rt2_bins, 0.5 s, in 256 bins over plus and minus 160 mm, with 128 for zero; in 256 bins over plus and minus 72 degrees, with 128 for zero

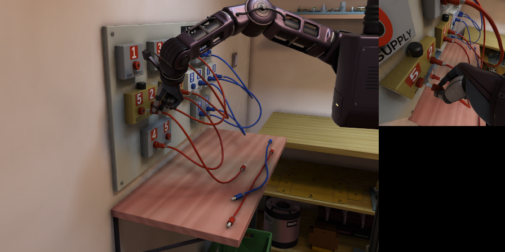R 607 21 285, 51 12 -85, -22 -94 -26, 2, tips 13 29 104, 13 50 105, 6 38 53, -9 36 47, -18 35 43. Base. Camera 298 962 547, 21 -93 -30, -98 -22 0

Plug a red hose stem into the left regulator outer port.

0 128 128 128 128 128 128 253 126 115 136 125 140 137 128 128 128 128 129 127 128 129 128 128 128 128
